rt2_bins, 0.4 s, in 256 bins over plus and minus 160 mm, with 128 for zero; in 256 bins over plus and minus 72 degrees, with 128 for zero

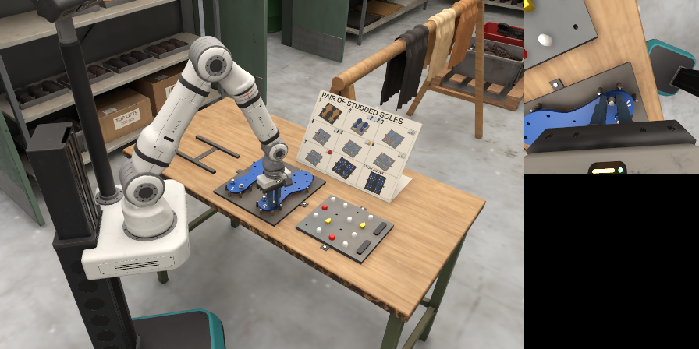R 467 94 35, 0 0 -100, -91 -41 0, 17. Base. Camera 228 -1059 1022, 14 79 -59, 99 -17 0

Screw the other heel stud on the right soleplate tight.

0 128 128 128 128 129 39 255 128 128 128
